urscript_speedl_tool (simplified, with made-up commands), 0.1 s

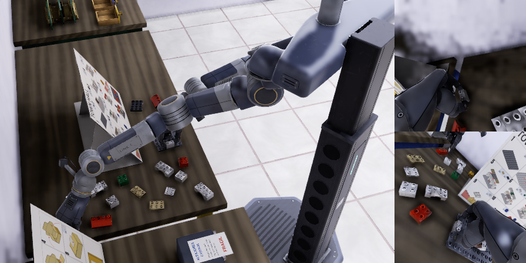R -88 1216 1219, 1 100 0, -92 1 -39, 17, tips 14 24 124, 15 68 125, 7 45 63, -10 43 56, -22 42 51. L -381 1222 844, 0 100 0, 57 0 82, 15, tips 15 -24 124, 16 -65 125, 7 -43 70, -10 -40 63, -21 -40 56. Base. Camera 1243, 1 69 73, 100 -1 0

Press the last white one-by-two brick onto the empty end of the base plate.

right: speedl(in_tool([0.002, 0.000, -0.019, 0.00, 0.00, 0.00]), a=5)
right: rq_move(199)
right: set_thumb([0.000, -0.016, 0.000])
right: set_index([0.000, 0.019, 0.001])
right: set_middle([0.000, 0.000, 0.000])
right: set_ring([0.000, 0.000, 0.000])
right: set_little([0.000, 0.000, 0.000])
left: speedl(in_tool([0.000, 0.000, 0.000, 0.00, 0.00, 0.00]), a=5)
left: rq_move(254)
left: set_thumb([0.000, 0.000, 0.000])
left: set_index([0.000, 0.000, 0.000])
left: set_middle([0.000, 0.000, -0.017])
left: set_ring([0.000, 0.001, -0.013])
left: set_little([0.000, 0.000, 0.000])
set_base([0.000, 0.000, 0.00])
